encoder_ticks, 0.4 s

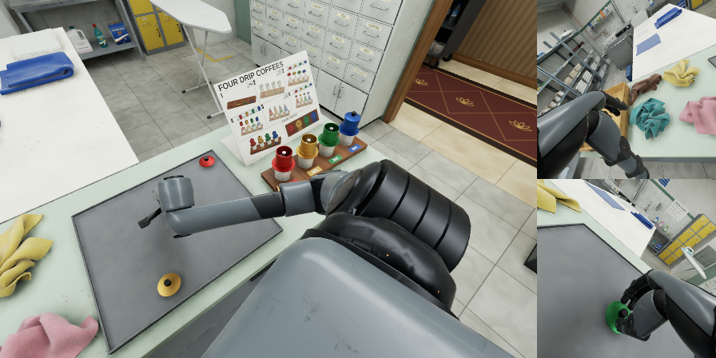R joints 17 41 -46 105 5 -68 68, 567 -183 40, 4 0 -100, 98 -20 4, 24, tips 17 27 123, 25 68 124, 6 67 124, -13 40 67. L joints -13 64 41 131 67 -94 28, 429 466 364, 0 0 -100, -98 -19 0, 96, tips 17 13 122, 29 -106 123, 6 -107 125, -18 -107 121. Torso joints 769. Base. Head -52 50. Camera 98 -60 659, 39 -50 -77, -79 -62 0
2245,2513,1529,3242,2103,1271,2826,24,17,27,123,25,68,124,6,67,124,-13,40,67,1899,2778,2510,3538,2807,980,2364,96,17,13,122,29,-106,123,6,-107,125,-18,-107,121,769,0,0,2048,1458,2622

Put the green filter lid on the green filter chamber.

2243,2510,1527,3235,2099,1278,2828,21,17,29,124,25,67,124,6,66,124,-13,40,67,1900,2778,2509,3537,2807,980,2364,96,17,13,122,29,-106,123,6,-107,125,-18,-107,121,769,0,0,2048,1458,2622
